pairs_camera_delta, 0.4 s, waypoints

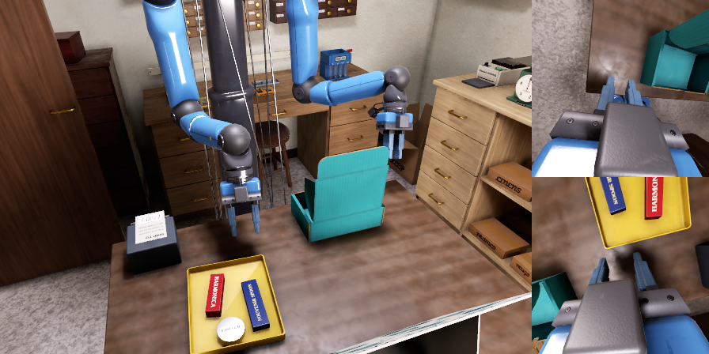R -51 129 899, 11 98 15, -99 12 -8, 46. L 380 -67 1081, -2 100 9, -95 1 -31, 22. Base. Camera 1536, -5 -84 -54

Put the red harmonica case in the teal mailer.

R: position x=-67 y=+95 z=-101 rotation rx=+2.5 ry=+5.5 rz=+4.1 | L: position x=+1 y=-1 z=+1 rotation rx=+0.3 ry=-0.1 rz=+0.1 | base forward=+0 left=+0 turn_left=+0.0
